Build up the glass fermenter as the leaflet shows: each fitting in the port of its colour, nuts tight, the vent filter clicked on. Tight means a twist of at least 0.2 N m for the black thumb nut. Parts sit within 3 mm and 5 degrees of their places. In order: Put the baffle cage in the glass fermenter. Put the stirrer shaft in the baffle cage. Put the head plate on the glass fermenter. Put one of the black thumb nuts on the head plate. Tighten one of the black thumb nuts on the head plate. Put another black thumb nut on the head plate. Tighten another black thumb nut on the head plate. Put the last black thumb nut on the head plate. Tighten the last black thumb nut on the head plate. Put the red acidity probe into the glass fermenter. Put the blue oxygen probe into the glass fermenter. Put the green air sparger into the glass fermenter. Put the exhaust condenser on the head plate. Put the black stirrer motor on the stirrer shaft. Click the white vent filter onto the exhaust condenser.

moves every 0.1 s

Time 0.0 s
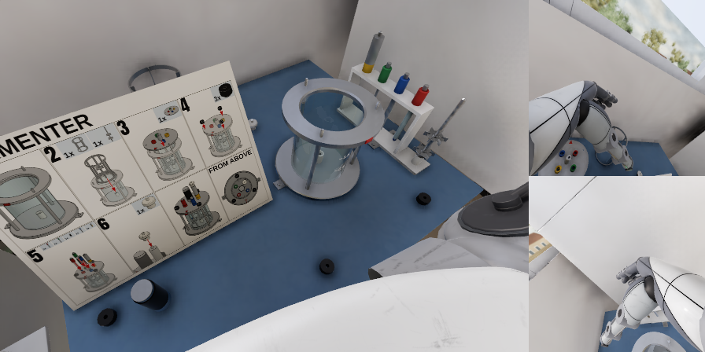C555 R553511356458545579591514540104t509490633i525612635m507613635r489613631e630497281 L421525325568545558562507422104t509510633i525388635m506387635r489387631e349557233 E477554

R501499499 L500499499
L500498499
R500496499e499495500 L501495499e500497501
R500492498e499491500 L501492499e500493500
R501487498e500486500 L500488498e500489500
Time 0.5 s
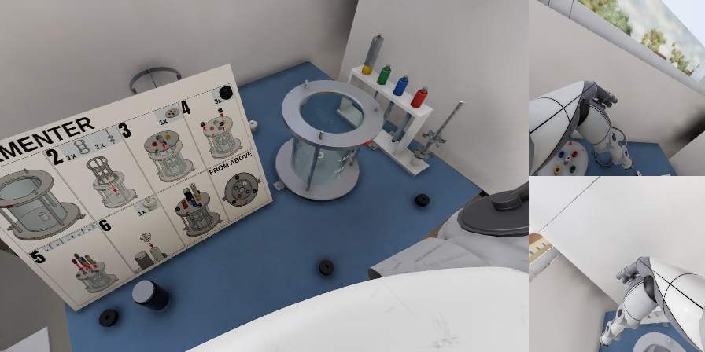C555 R553510356458545579591514540104t509490633i525612635m507613635r489613631e630497281 L421525325568545558562507422104t509510633i525388635m506387635r489387631e349558233 E477554

R501484498e500484500 L500484498e500486500
R501480499e499480500 L501480499e500482501
R501478499e499477499 L501477499e500479501
R500474499e499474498 L500474499e500476501
R500472498e498475498 L500473499e500475502
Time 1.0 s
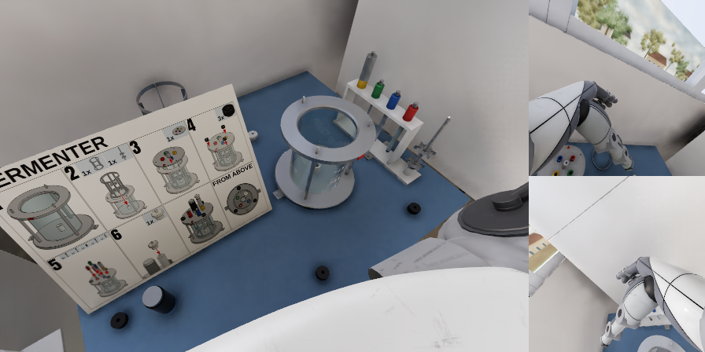C555 R553510356458545579591514540104t509490633i525612635m507613635r489613631e630497281 L421524325568545558562507422104t509510633i525388635m506387635r489387631e349558233 E477554

R501475498e499477499 L500475499e500478502
R501476499e499477500 L500477499e500479501
R501478499e499477500 L500478499e500479500
R501477499e499477500 L501477499e500479500
R500477499e499477500 L501477498e500478501
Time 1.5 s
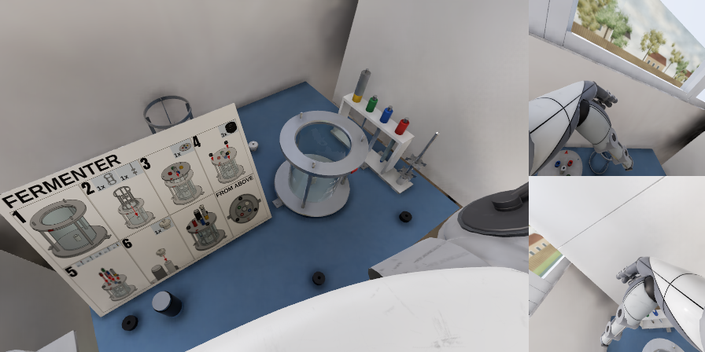C555 R553509356458545579591514540104t509490633i525612635m507613635r489613631e630497281 L421523325568545558562507422104t509510633i525388635m506387635r489387631e349557234 E477554

R500478499e499478500 L501478498e500480500
R501479498e499479500 L500479499e500481500
R501478498e500478499 L500478499e500480501
R501478499e499477500 L500478499e500479500
R501479499e499477500 L500478498e500480500
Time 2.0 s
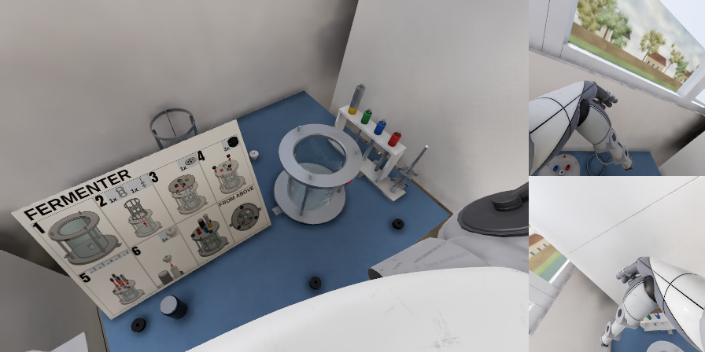C555 R553509356458545579591514540104t509490633i525612635m507613635r489613631e630497280 L421523325568545558562507422104t509510633i525388635m506387635r489387631e349557234 E477554

R501478498e499477500 L500477499e500479501
R500477498e499477500 L501477499e500479501
R500477499e499477500 L501478499e500479500
R501479499e499478500 L500479498e500480500
R501479499e500478500 L500479498e500481500
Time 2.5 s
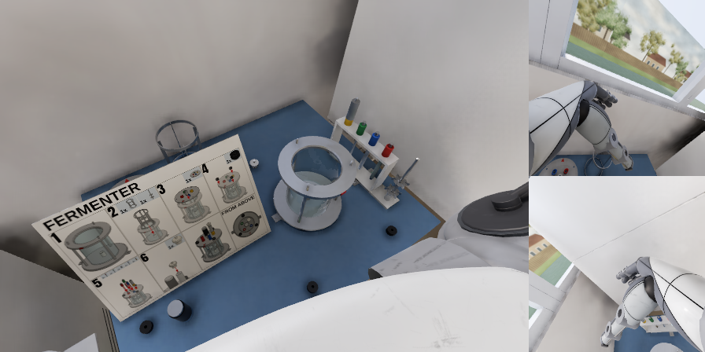C555 R553509356458545579591514540104t509490633i525612635m507613635r489613631e630497280 L421523325568545558562507422104t509510633i525388635m506387635r489387631e349557234 E477554

R501477498e499477500 L501478499e500479501
R501477498e499477500 L501477499e500479501
R501477498e499477500 L500477499e500479501
R500478499e499477500 L500478498e500480500
R500477499e499477500 L500477499e500479501
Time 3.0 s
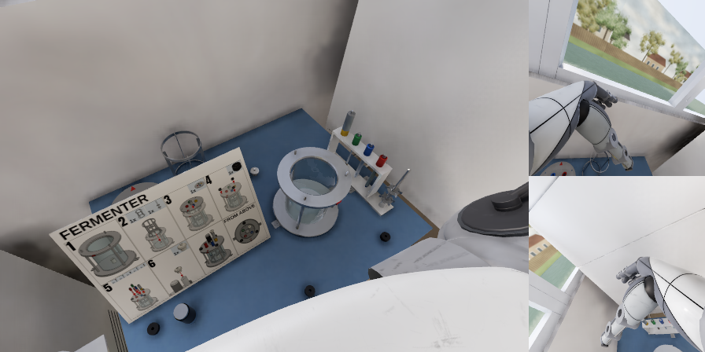C555 R553509356458545579591514540104t509490633i525612635m507613635r489613631e630497280 L421523325568545558562507422104t509510633i525388635m506387635r489387631e349557234 E477554

R501479499e499478500 L500478499e500480500
R501479498e500478500 L501479499e500480500
R501477498e499477500 L501477498e500479501
R501477498e499477500 L501477498e500479501
R501477499e499477499 L500477498e500479501
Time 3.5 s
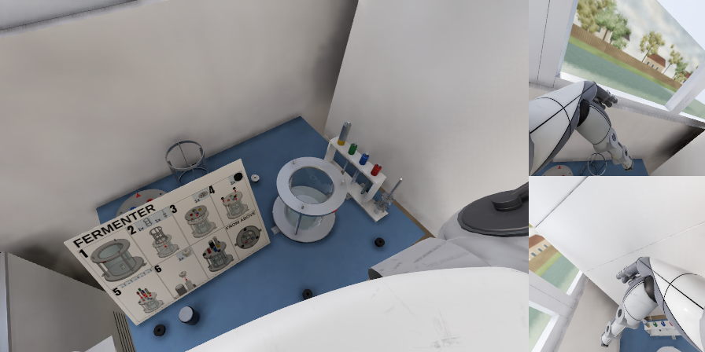C555 R553509356458545579591514540104t509490633i525612635m507613635r489613631e630497280 L421523325568545558562507422104t509510633i525388635m506387635r489387631e349557234 E477554

R501479499e499478500 L500479499e500480500
R501479498e499477500 L500478499e500480500
R500478498e499476500 L500477499e500479500
R500477498e499476500 L501477498e500479501
R501478498e499478500 L501479498e500480500
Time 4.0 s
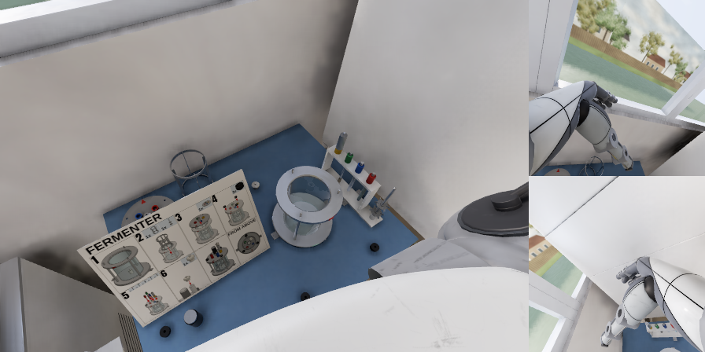C555 R553509356458545579591514540104t509490633i525612635m507613635r489613631e630497280 L421523325568545558562507422104t509510633i525388635m506387635r489387631e349557233 E477554

R501481498e500480501 L501481498e500482499
R501485499e500481502 L500485499e500485498
R501489499e500485502 L500489499e500490499
R501493499 L500493499
hold
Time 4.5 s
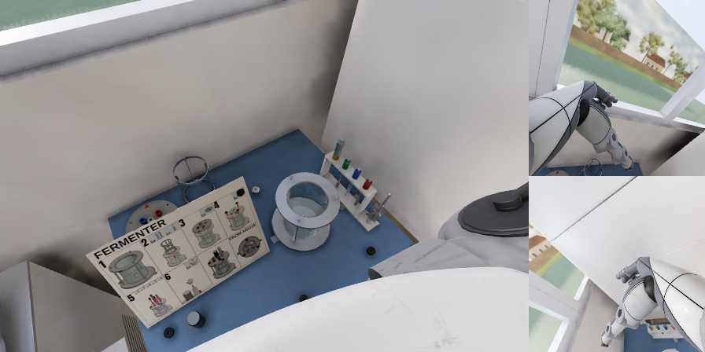C555 R553511356458545579591514540104t509490633i525612635m507613635r489613631e630497281 L421525325568545558562507422104t509510633i525388635m506387635r489387631e349558233 E477554

hold
hold
hold
E511498
E536492
E570484
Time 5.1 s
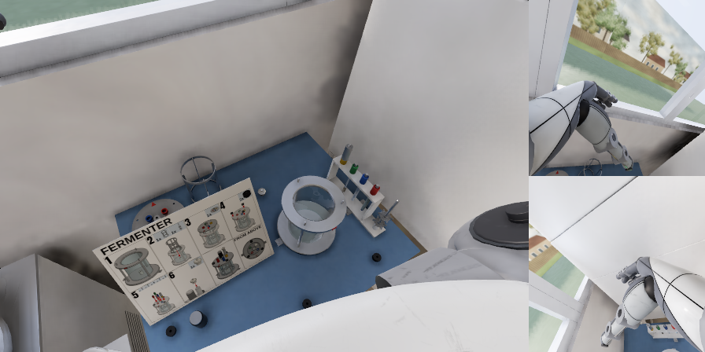C554 R562511352464545582593514533104t509490633i525612635m507613635r489613631e633497272 L428525330572545553556507417104t509510633i525388635m506387635r489387631e350558243 E481554

E603476
R500499498 E628471
E640468
L500499498 E637469
E619473
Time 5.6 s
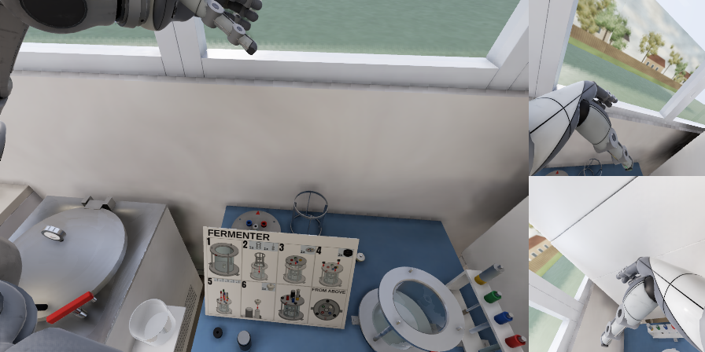C545 R623514288521545587594514470104t509490633i525612635m507613635r489613631e632500180 L504528352589545498494507400104t509510633i525388635m506387635r489387631e389561330 E518545

E587481
hold
hold
hold
hold
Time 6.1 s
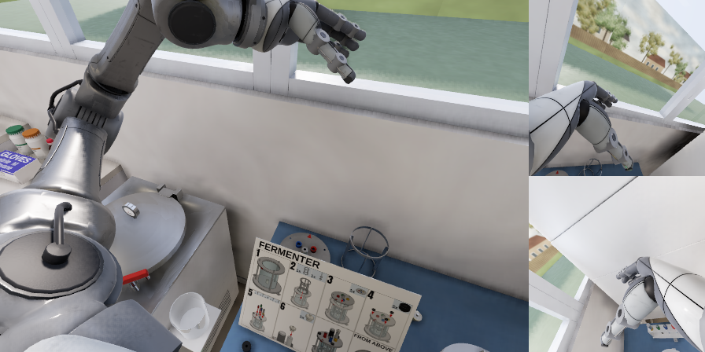C543 R634515257541545580585514449104t509490633i525612635m507613635r489613631e617501151 L533529347586545477471507404104t509510633i525388635m506387635r489387631e416562353 E532542

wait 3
E496500
E478500
E449501
E414502
E382503
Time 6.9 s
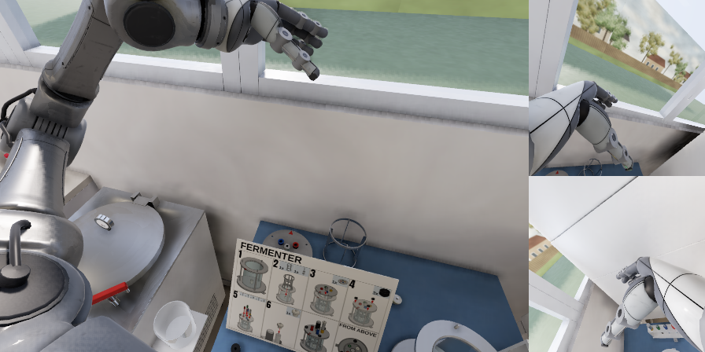C543 R630515271532545583590514458104t509490633i525612635m507613635r489613631e625501164 L520529350588545487482507402104t509510633i525388635m506387635r489387631e403562343 E526542

E358504
E346505
E345505
E358504
E381503
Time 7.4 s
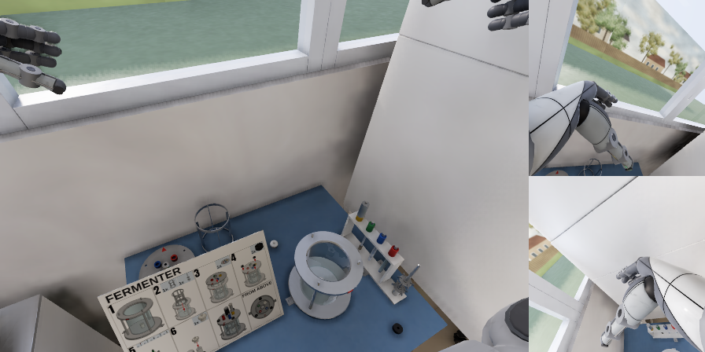C544 R567515346468545583595514529104t509490633i525612635m507613635r489613631e635501263 L433529331575545549552507415104t509510633i525388635m506387635r489387631e350561248 E484543

E413502
hold
hold
hold
hold
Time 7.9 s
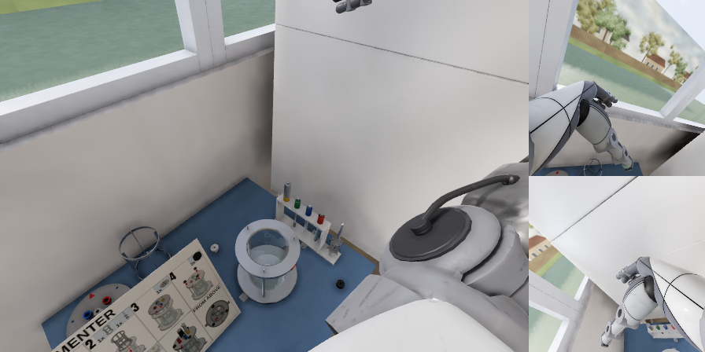C544 R519514363439545566577514562104t509490633i525612635m507613635r489613631e612500310 L399528299551545573580507440104t509510633i525388635m506387635r489387631e353561192 E462544

hold
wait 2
B499500502
B494501512
B485503527
B476505544
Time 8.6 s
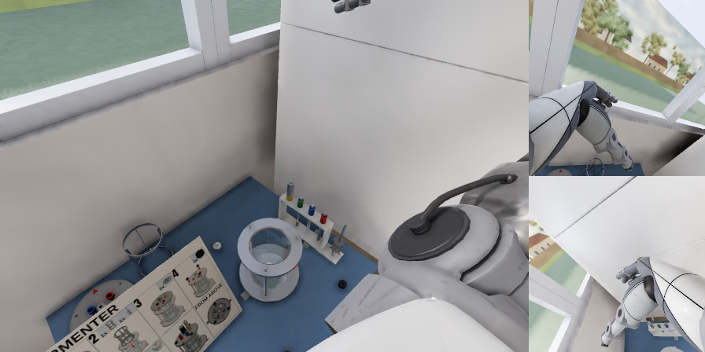C545 R519515362439545565577514562104t509490633i525612635m507613635r489613631e613500308 L399529299551545573580507440104t509510633i525388635m506387635r489387631e354561189 E462544

B469506558
B464507567
B461507572
B462506570
B465506564
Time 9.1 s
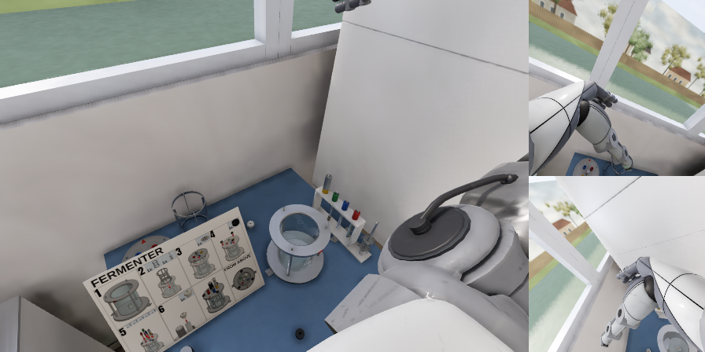C544 R519514363439545566577514562104t509490633i525612635m507613635r489613631e613501311 L399528299551545574580507440104t509510633i525388635m506387635r489387631e354561192 E462544

B472505552
B480504537
B490502520
hold
hold
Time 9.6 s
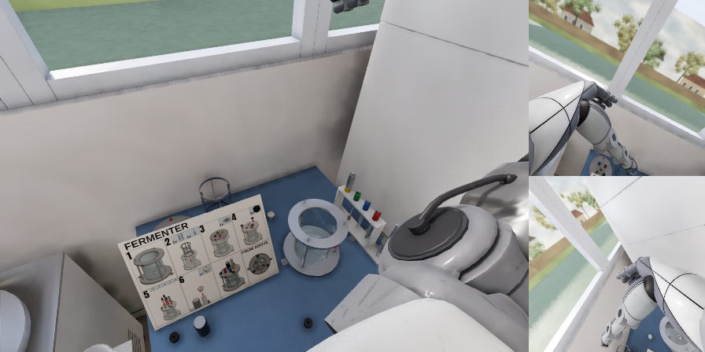C544 R518514363439545566577514562104t509490633i525612635m507613635r489613631e612500311 L399528299551545574580507440104t509510633i525388635m506387635r489387631e353562193 E462544

hold
hold
hold
hold
hold
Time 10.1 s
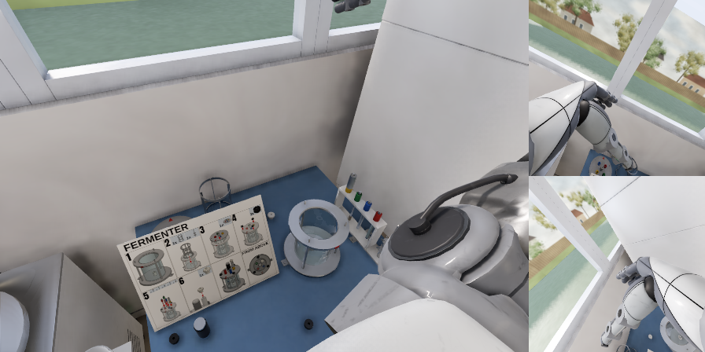C544 R518514363439545565577514562104t509490633i525612635m507613635r489613631e612500310 L399528299551545573580507440104t509510633i525388635m506387635r489387631e353561191 E462544

hold
hold
hold
hold
R500501497499499502500
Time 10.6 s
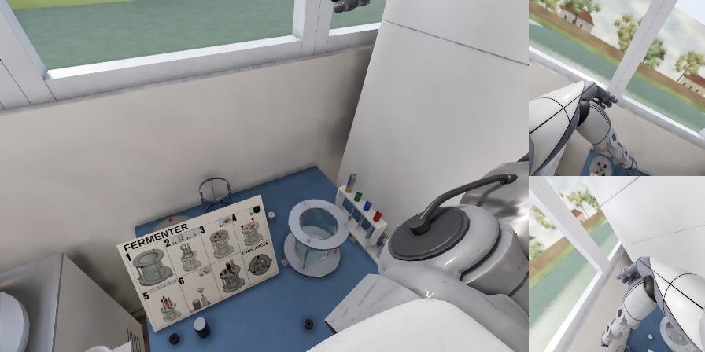C544 R518514363439545565577514562104t509490633i525612635m507613635r489613631e612500310 L399529299551545573580507440104t509510633i525388635m506387635r489387631e353561191 E462544

R495504495496498505500
R488508494492496509500
R481511492487493513500e499507510
R474513488483491517500
R470512482478490522500
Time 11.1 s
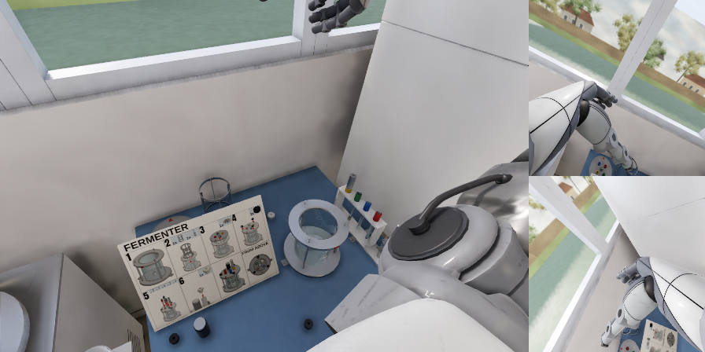C544 R512518360429544555569534564104t509490633i525612635m507613635r489613631e612504314 L399529299551545573580507440104t509510633i525388635m506387635r489387631e353561191 E462544

R466509477472490527500
R463502473467490532500
R462493470462491536500
R464481469456491539500
R469468472450492541500
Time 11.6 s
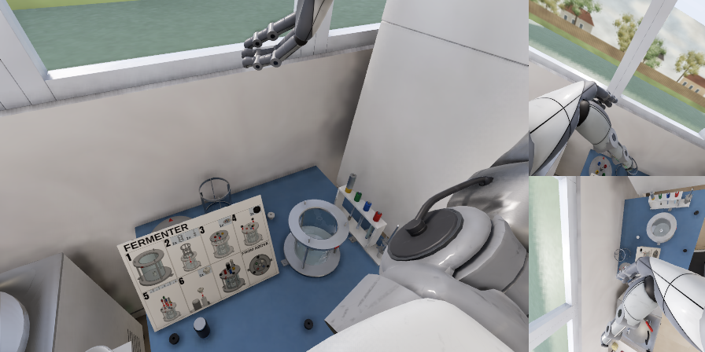C544 R492519346405519524527590535104t509490633i525612635m506613635r489613631e611516326 L399529299551545573580507440104t509510633i525388635m506387635r489387631e353561191 E462544

R478454480444494543500e494547530
R488442494437496544500e493550528
R500435511432496543500e492553526
R505444517434495538500e491548521
R504460519437495532500e492540515
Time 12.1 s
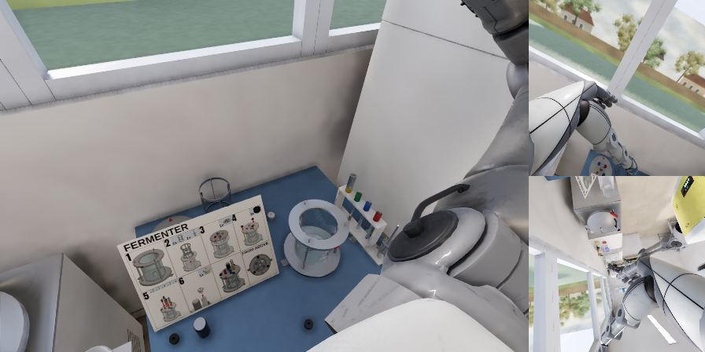C544 R484488344410468529457557430104t509490633i525612635m506613635r489613631e608537338 L399529299551545573580507440104t509510633i525388635m506387635r489387631e353561191 E462544

R500477524438497525500e496533510
R498492536437499520500e496530508
R496511549435502516500e496530506
R493532557434505510500
R491555558433506504500
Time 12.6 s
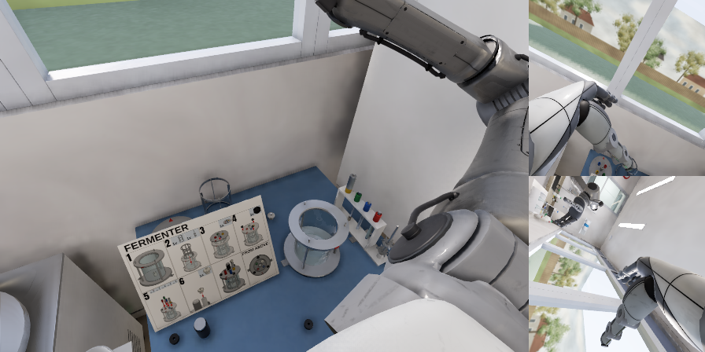C544 R483490366419493558452450428104t509490633i525612635m506613635r489613631e607551341 L399529299551545573580507440104t509510633i525388635m506387635r489387631e353562191 E462544

R489574551434507499500e495529504
R489590540436508493500e495528503
R489602523440507488500e495526502
R492606505444506485500e497523500
R496604494448505483500e497523500
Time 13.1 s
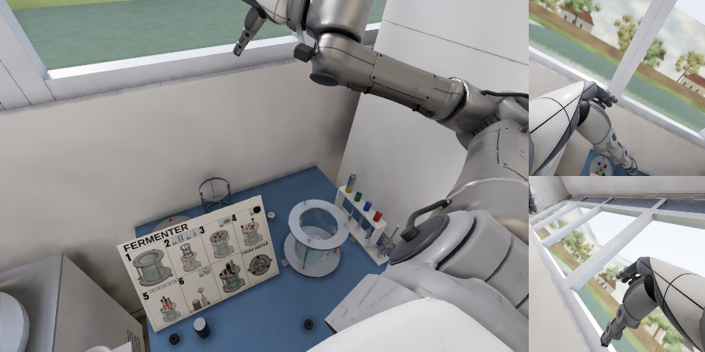C544 R478532383428556542441419506104t509490633i525612635m506613635r489613631e606564341 L399529299551545573580507440104t509510633i525388635m506387635r489387631e353561191 E462544

R500595489451505483500e493525502
R502583485456504484500e490526503
R502571479461502485500e489524503
R503561473466499486500e488522503
R503548471472497487500e489518503
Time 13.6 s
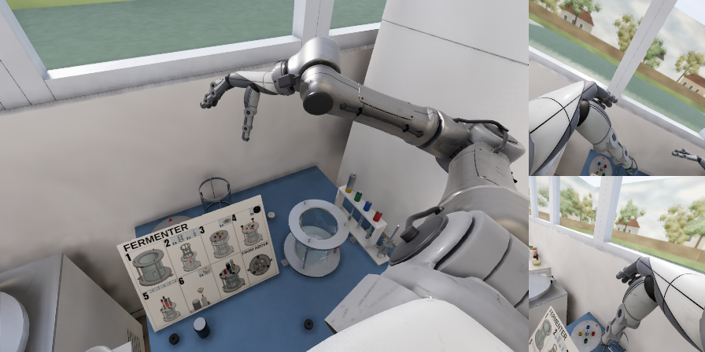C544 R479580372451585481426471561104t509490633i525612635m506613635r489613631e602577341 L399528299551545573580507440104t509510633i525388635m506387635r489387631e353561191 E462544

R504536472478497489500e491515502
R504526476483497491500e492511502
R503518481488497493500e493509502
R502509489493498496500e493504503
R501503495e496502502
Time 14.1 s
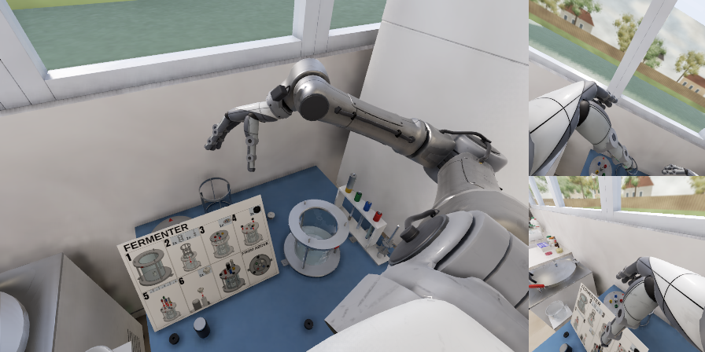C544 R481593361464582456421498562104t509490633i525612635m506613635r489613631e599583341 L399529299551545573580507440104t509510633i525388635m506387635r489387631e353561191 E462544

R501500498500500499500
hold
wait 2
R500499499
hold
R500498498
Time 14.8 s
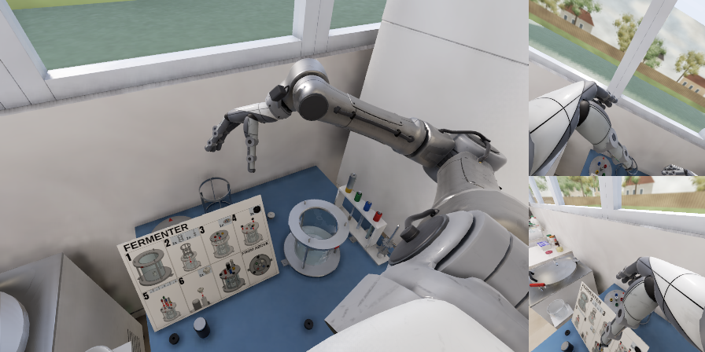C544 R481594361465582455421500561104t509490633i525612635m506613635r489613631e599582341 L399528299551545573580507440104t509510633i525388635m506387635r489387631e353561191 E462544

hold
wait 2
Rm500499500
Ri498500500m499487501r500493501
Ri495500500m499454486r499465497
Ri493500500m499442464r499435471
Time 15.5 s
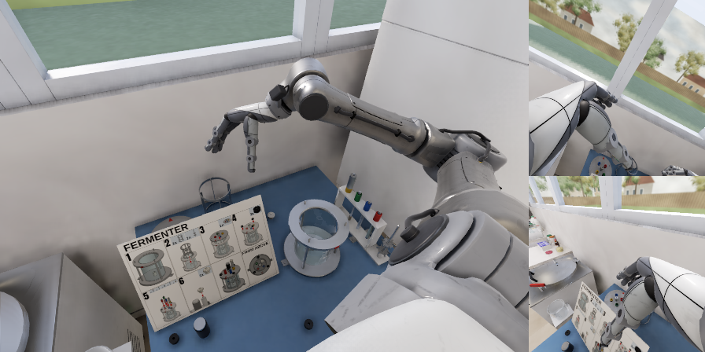C544 R481594360465582455421500561097t509490633i523612635m506595635r488602632e599582342 L399528299551545573580507440104t509510633i525388635m506387635r489387631e353561191 E462544

Ri494500499m501452451r500442448
Rm501478462r500468446
Rm501494483r501492471
Rm501498492
Rm500500495r501500496
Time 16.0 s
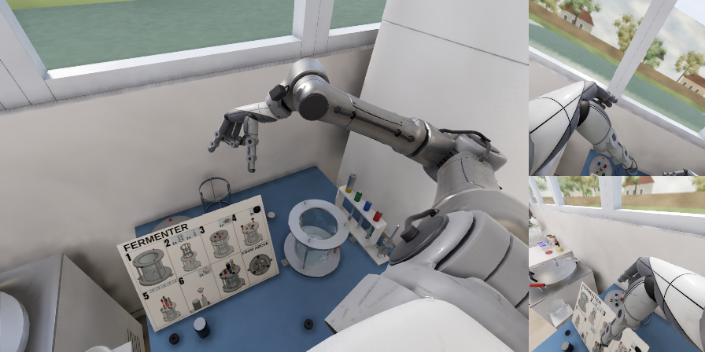C544 R481594360465582455421500561071t509490633i517608636m506547585r489543575e599582342 L399528299551545573580507440104t509510633i525388635m506387635r489387631e353561191 E462544

R499503501t501505501i499500500
R496511508503498499500t501508501i499496500
R491521516505497497500t502511501i500493500
R487530524507496496500t502511500i500491500r500500499
R485536528509496495500t502510500i500491500
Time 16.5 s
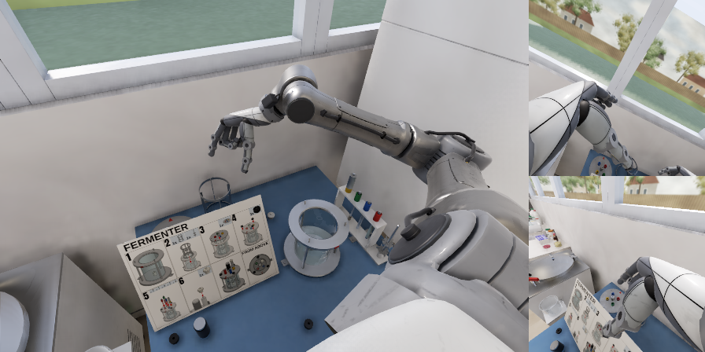C544 R478602367469585458419499558056t511501634i516600636m506547580r489544572e594586344 L399528299551545573580507440104t509510633i525388635m506387635r489387631e353561191 E462544

R484539531510496495500t500501500i500499500
R484540531511495494500t500513500i501486500m500500498r500500498
R483540531511495494500t500501500i500501500m500499500r499500500
R483540530511495495500t501502499i500499499m500500501r500500501
R483540531511496495500t500504499i500496499m500500501r500500501
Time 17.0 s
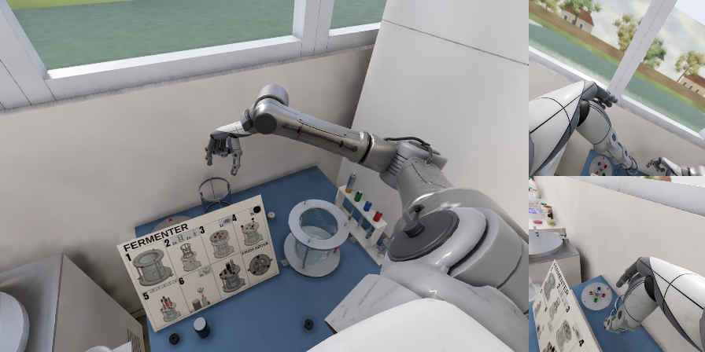C544 R469623384481594471414499550045t512509634i517594636m506547580r489543571e580593348 L399528299551545573580507440104t509510633i525388635m506387635r489387631e354561191 E462544

R484540531511496495500t501520498i501479498m500500497r500500498
R484540531511496495500t500499500i500501500m500500499r500499500
R484541531511495495500t499496500i499504500r500500501
R483541532512495494500t498488500i499512500m500500502
R484540531511496495500t499495500
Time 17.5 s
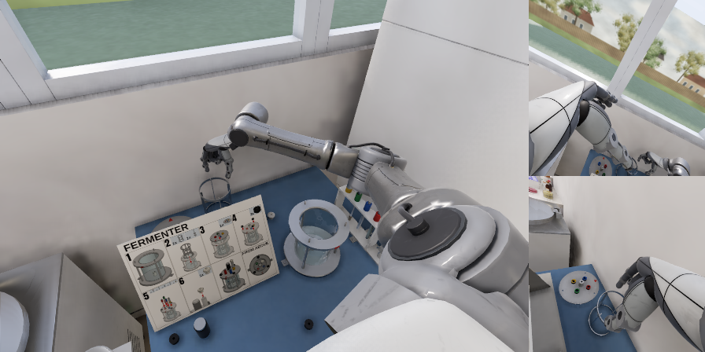C544 R461644401493599486409499542041t512512634i516590635m506547580r489543572e563599351 L399528299551545573580507440104t509510633i525388635m506387635r489387631e354561191 E462544

R485538529511496495500
R487533525510496496500
R490524518508497497500
R495514511505499498500
R498506505503500499500
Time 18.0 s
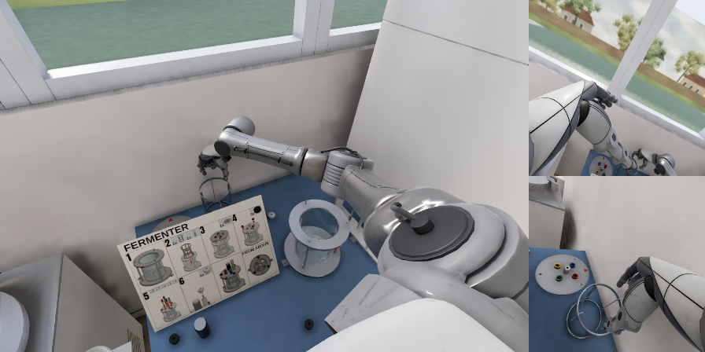C544 R456660413500600499407501536044t512509634i516592635m506547580r489543572e549601352 L400529298551545573580507440104t509510633i525388635m506387635r489387631e354561190 E462544

hold
hold
hold
R501499499
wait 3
R502499499
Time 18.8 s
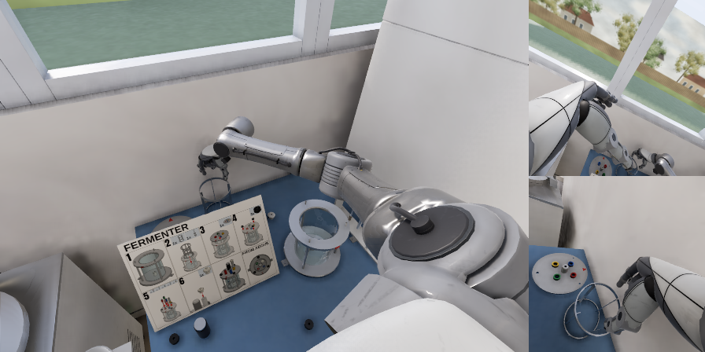C544 R455660414500600500407500536044t512509634i516592635m506547580r489543572e548602352 L400528298551545573580507440104t509510633i525388635m506387635r489387631e354561191 E462544

hold
hold
hold
Re494504498
Re490513493
Re486520488
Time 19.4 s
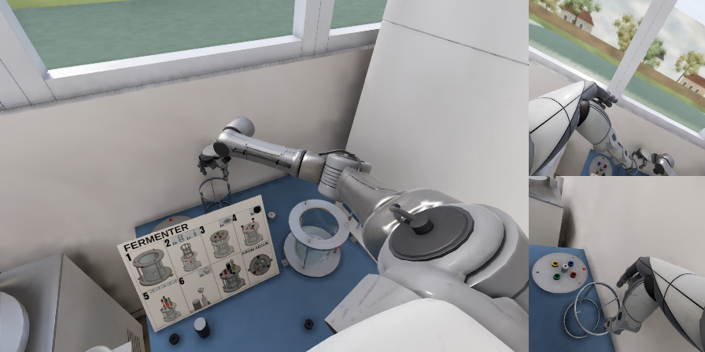C544 R456660414500600500407500536044t512509634i516592635m506547580r489543572e548604350 L400528298551545573580507440104t509510633i525388635m506387635r489387631e354561191 E462544

R501499499e483521486
Re480520485
Re483515488
hold
hold
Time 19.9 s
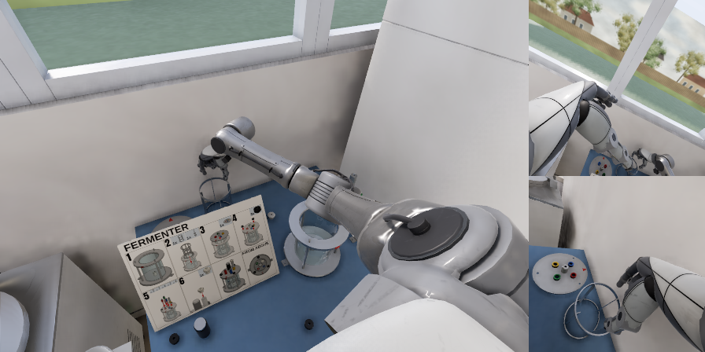C544 R456660414500600500407500536044t512509634i516592635m506547580r489543572e542612344 L400528298551545573580507440104t509510633i525388635m506387635r489387631e354561191 E462544

hold
R500509498500499500500
R499520498
R497529497500499500500
R497532498
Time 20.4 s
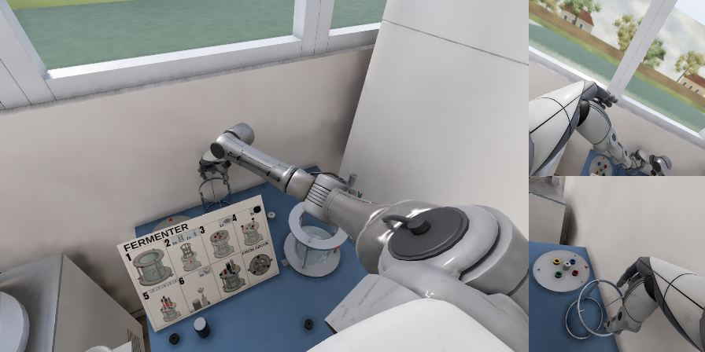C544 R455667413500600500406500535044t512509634i516592635m506547580r489543572e539614343 L399528298551545573580507440104t509510633i525388635m506387635r489387631e354561191 E462544

R498528498500499500500
R499520498
R500509499
Rt500499500i500502500
R501500499t499495500i500505500
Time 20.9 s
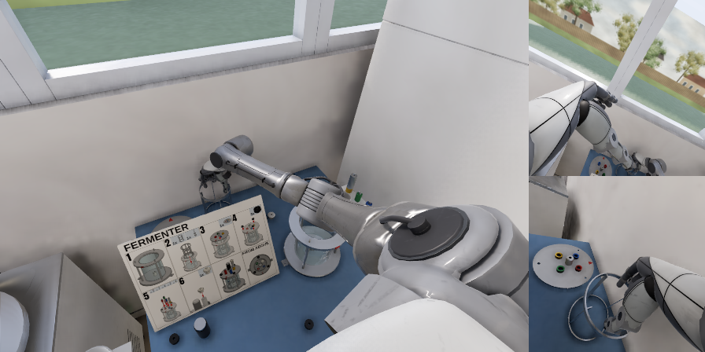C544 R454676413500600499406500534044t512509634i516593635m506547580r489543572e536615342 L400528298551545573580507440104t509510633i525388635m506387635r489387631e354561191 E462544

Rt499492500i500508500
Rt498490500i500510500
Rt498489500i500511500
Rt498489499
Rt498486498i501514498
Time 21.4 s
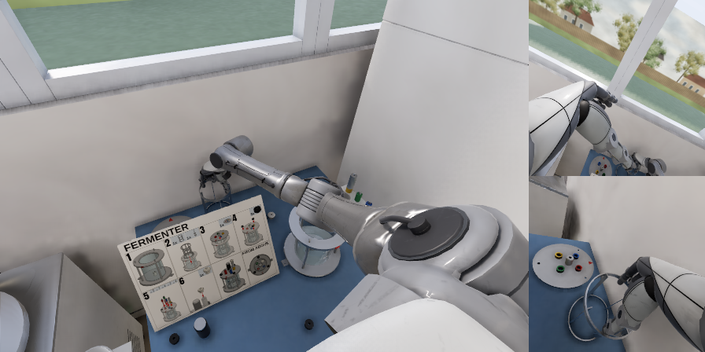C544 R454677413500600500406500535056t510502635i516601637m506547580r489543572e536615342 L400528298551545573580507440104t509510633i525388635m506387635r489387631e354561191 E462544

Rt498483496i501516496
Rt498482495i501518495
Rt497479493i500520493
Rt497477492i500520493
Rt497476492i501521493
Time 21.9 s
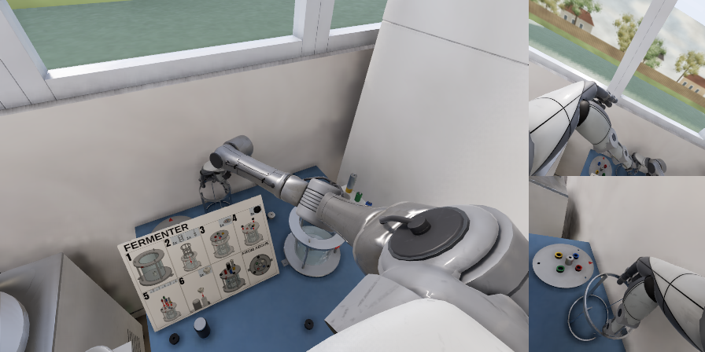C544 R454676413500600500406501535056t510501635i517600636m506547580r489543572e536615342 L400528298551545573580507440104t509510633i525388635m506387635r489387631e354561191 E462544

hold
Ri501521494
Rt497476493
Ri500520495
Ri500520495
Ri500519495
Rt497476492i500520494
hold
Ri500519495
Ri500518496
Ri500517497
hold
